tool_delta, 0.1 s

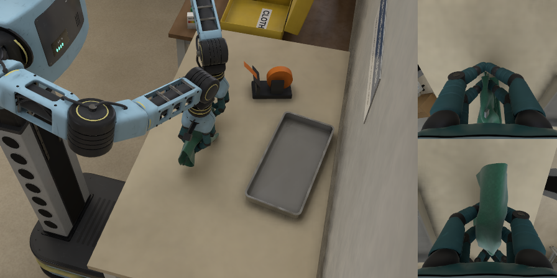R -35 1051 856, -6 100 2, -94 -7 33, 0, tips 19 -6 132, 19 10 132, -19 9 132, -19 -6 133. L 10 1080 1003, 0 100 0, 94 0 -33, 0, tips 19 2 130, 19 -7 132, -19 -9 133, -19 5 133. Base. Camera 1145, 0 77 64, 100 0 0

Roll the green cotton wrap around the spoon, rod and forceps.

R500499499500500500501t500515493i500479490m500479489r500521489 L502501494t500472479i500543462m500545462r500456460 B500500500
